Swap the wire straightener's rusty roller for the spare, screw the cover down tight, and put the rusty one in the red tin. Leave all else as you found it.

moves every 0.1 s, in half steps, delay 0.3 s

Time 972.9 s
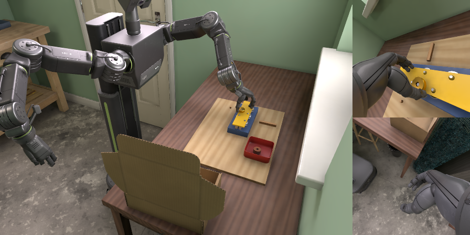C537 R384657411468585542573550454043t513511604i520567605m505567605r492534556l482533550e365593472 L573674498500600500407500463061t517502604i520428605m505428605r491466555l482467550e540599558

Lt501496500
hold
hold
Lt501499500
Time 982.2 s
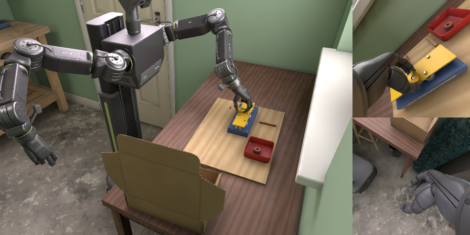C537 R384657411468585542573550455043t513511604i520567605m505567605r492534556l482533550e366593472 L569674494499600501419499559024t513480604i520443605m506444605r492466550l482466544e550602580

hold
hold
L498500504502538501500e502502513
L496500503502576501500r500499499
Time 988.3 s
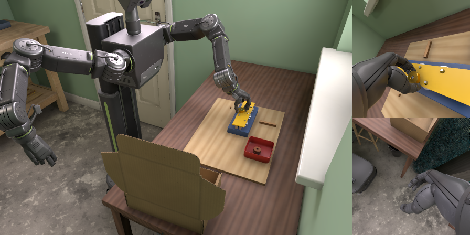C537 R384657411468585542573550455043t513511604i520567605m505567605r492534556l482533550e366593472 L569675494500600500408500461027t513481605i520441606m505441606r492466555l482467550e539601555

L498498504500626500500t501479493i499512497m500512496r500500498e552500604
L498498504500636500500t501475491i499514496m500513495r500500498l500500498
L498498504498638499500t501471489i499515496m500514495r500500498l500500498
L498498504497626501500t501470488i499516495m500515494r500500498
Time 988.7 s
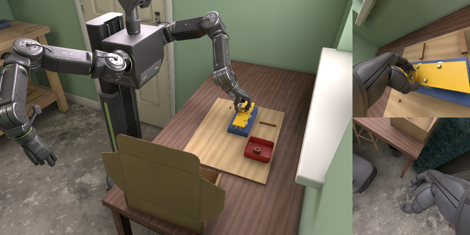C537 R384657411468585542573550455043t513511604i520567605m505567605r492534556l482533550e366593472 L569675494500600500401500486024t514479604i519442605m504442605r492466552l483467547e542599560

L499498502497584501500r500500498l500500498
Lr500499498
Ll500499499
L499498502498502499500
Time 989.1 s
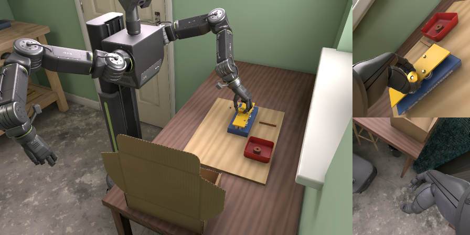C537 R384657411468585542573550455043t513511604i520567605m505567605r492534556l482533550e366593472 L569675494500600501426499567023t515479604i521443605m504442605r492467550l483467545e551602581

Lt498470487r499499499
hold
hold
L499498502502540501500e502502513
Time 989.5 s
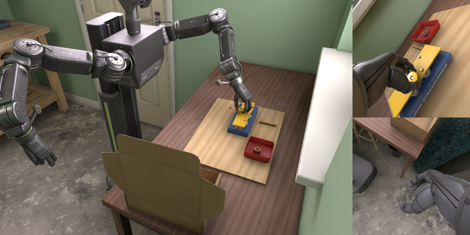C537 R384657411468585542573550455043t513511604i520567605m505567605r492534556l482533550e366593472 L569675494500600500433500574023t515479605i521444605m504443605r492466548l482467544e551602582

L499498502502578501500r500499499l500499499
L501498503498582499500
L501496503496550500500
Lt496470488
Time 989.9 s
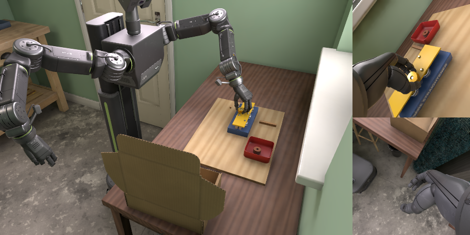C537 R384657411468585542573550455043t513511604i520567605m505567605r492534556l482533550e366593472 L568675494500600501441499581023t515479604i521444605m504443605r491465547l482466544e551603584

hold
L498498499500502500500
hold
Lt494470488
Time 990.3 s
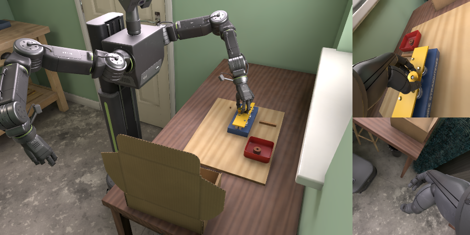C537 R384657411468585542573550454043t513511604i520567605m505567605r492534556l482533550e366593472 L569675494500600500467500594023t516479604i521443605m503444605r491464547l482465543e552606587

L497498501500502500500
L497498501500528500500
L497498501500562500500e512566511
L497498501500582500500
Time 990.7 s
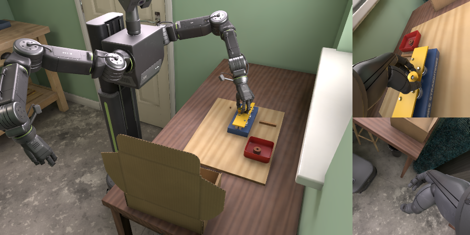C537 R384657411468585542573550455043t513511604i520567605m505567605r492534556l482533550e366593472 L569675494500600500468500595023t516479604i521444605m503444605r491464547l482465543e552606587

L499498502497564501500
hold
Lt493469487m502511495
L495498502500504500500
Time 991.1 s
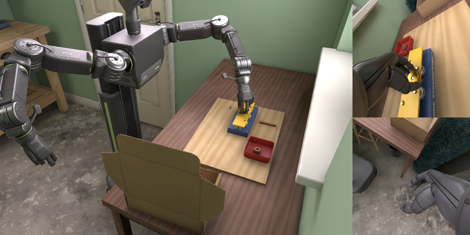C537 R384657411468585542573550455043t513511604i520567605m505567605r492534556l482533550e366593472 L569675494500600501493499600023t515479604i521443605m503445605r491464547l482465543e554614588

hold
L495498502500516500500
L495498502501556498500t491469487
L495498502500586500500
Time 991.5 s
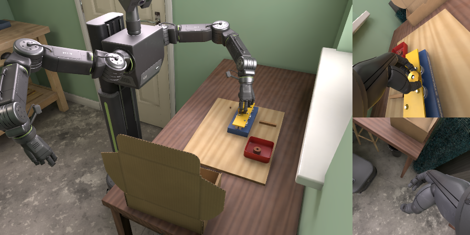C537 R384657411468585542573550455043t513511604i520567605m505567605r492534556l482533550e366593472 L569675494500600500507500600023t516479604i521443605m504445605r491464547l482465543e554618588

L493498501499576502500
Lt496471488i497518495m501510496
Lt512478491i497516495m500509496
Lt514486496i498517495m499509497
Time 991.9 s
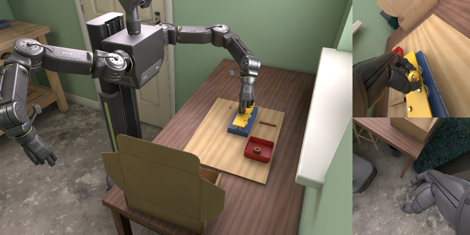C537 R384657411468585542573550454043t513511604i520567605m505567605r492534556l482533550e366593472 L570675494501600500537500593019t507476603i521442605m505447604r491464547l482465543e553624582

Lt514488496m499509496
L494496511i498516494m500510495
L500494504t513490496i497517494m500512495
L504490497t512491497i497516494
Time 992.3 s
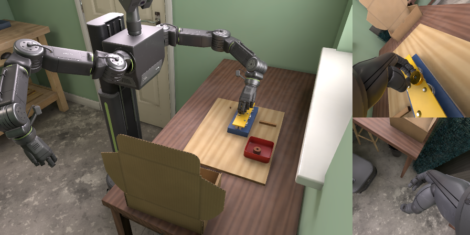C537 R384658410468585542573551455043t513511604i520567605m505567605r492534556l482533550e365593472 L569675492500600499547501588000t502456596i520448605m505451603r491464547l482465543e553625581

L505482496t510498501i499511497m499507497r500500502l500500502
L505474498t507511505i501502499m499499499r500501503l500501503
L504470505t506518507i501497501m500495501r500501505l500501505
L500474509501496498500t505517506i501496501r500501504l500501503
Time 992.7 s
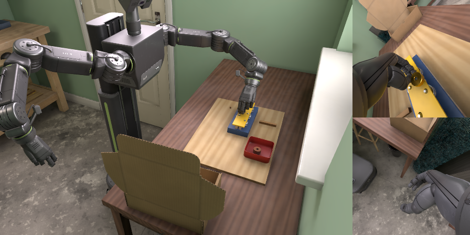C537 R384657411468585542573550455043t513511604i520567605m505567605r492534556l482533550e365593472 L569674492499600500548501588000t504456597i519449605m506452604r491464547l482465543e553625579

Re502500496 L492482516501482498500t502516503i501490501m500491501e507476531
L488490519501458498500t501515501i500487500m500488500r500500502l500500501e510470555
L491496518500420500500t501515500i500486500m500486500l501500501e509444561
L494498511500390500500r500500502l501500501e501422550
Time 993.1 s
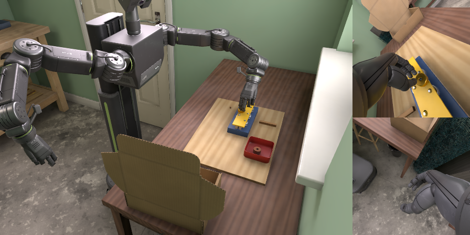C537 R384657411468585542573550455043t513511604i520567605m505567605r492534556l482533550e366593472 L570670492500600500547500588009t511470604i520448605m505448605r492465551l481466547e553623578

L496498507499378502500t500506500l500500501e491404522
L494496503497378501500l500500501e484410496
L496498503497374501500r500500501l500500501e483434473
L497498501498368499500
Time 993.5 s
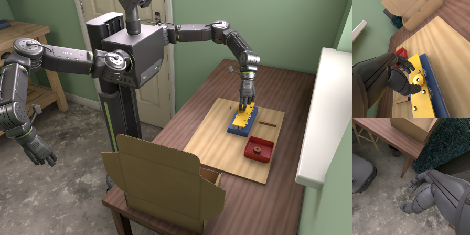C537 R384657411468585542573550455043t513511604i520567605m505567605r492534556l482533550e366593472 L569669494501600501509499600040t513487604i520434606m505434605r492466553l482467548e554615588

L502496501498362499500
L503496499499366497500e474482412
L500496500499402497500r500501501
L497496501501446498500
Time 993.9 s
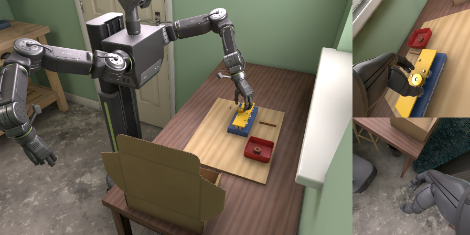C537 R384657411468585542573550455043t513511604i520567605m505567605r492534556l482533550e366593472 L568669494499600501431499572044t512489605i520432606m505432605r492466555l482467549e550601582

hold
L500498504501496498500
hold
hold
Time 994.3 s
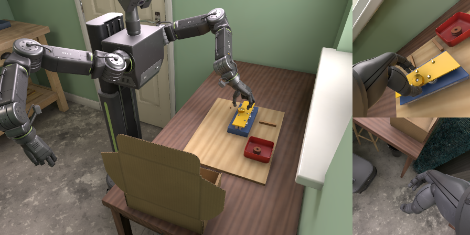C537 R384658411468585542573550455043t513511604i520567605m505567605r492534556l482533550e366593472 L569669494499600500404500527044t512489605i520432606m505432605r492466556l482467549e548600573

L499512502
L499524502
L501530503
L501526503
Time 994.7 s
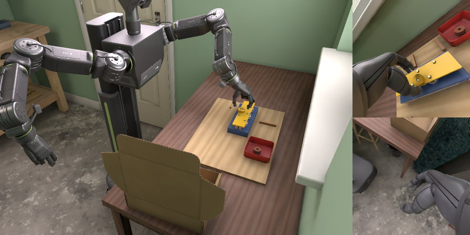C537 R384657411468585542573550454043t513511604i520567605m505567605r492534556l482533550e366593472 L569669494500600500404500527044t512489605i520432606m505432605r492467556l482467549e548600573

L499516502
L499508502
hold
hold
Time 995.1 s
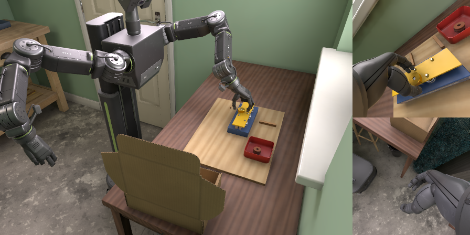C537 R384657411468585542573550455043t513511604i520567605m505567605r492534556l482533550e366593472 L569673494500600500404500527044t512489605i520432606m505432605r492467556l482467549e548602572

Lt500497500i500503500m500503500l501501501
Lt500495500i500505500m500505500
Lt500495500i500506500m500505500
Lt500495500m500505500
Lt500496500i500507500m500505500
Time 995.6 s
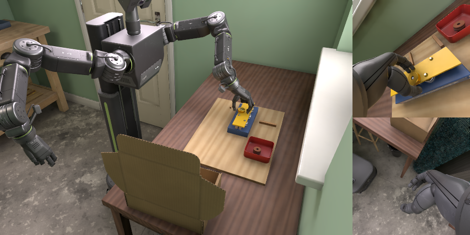C537 R384657411468585542573550454043t513511604i520567605m505567605r492534556l482533550e366593472 L569674494500600500404500527044t512489605i520432606m505433605r492467556l482467550e548603572

Lt500496500i500507500m500505500
Lt500496500i500507500m500505500
Lt500500499m500503500
Lt501489497i499507498m500505498r500499499l500499499
